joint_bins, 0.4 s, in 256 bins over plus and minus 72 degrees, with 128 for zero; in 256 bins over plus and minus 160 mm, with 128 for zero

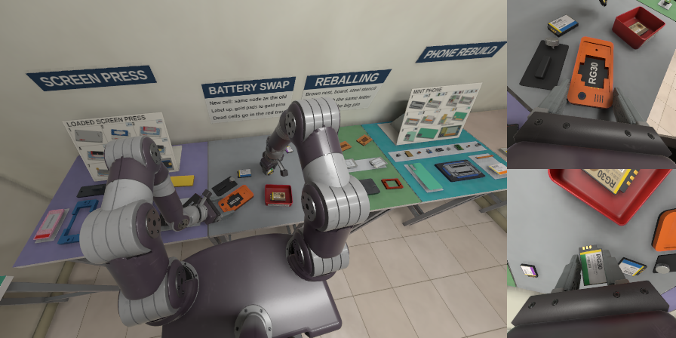R joints 0 19 33 99 -1 17 -26, 464 -192 66, 19 -1 -98, -44 89 -9, 42. L joints 1 34 39 125 -53 -59 161, 339 42 22, 35 -68 -64, -89 -45 0, 77. Torso joints 686. Base. Camera 13 -15 732, 57 -12 -81, -21 -98 0

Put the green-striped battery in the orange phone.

126 125 130 131 163 131 124 91 128 127 128 129 128 128 128 182 126 128 128 128
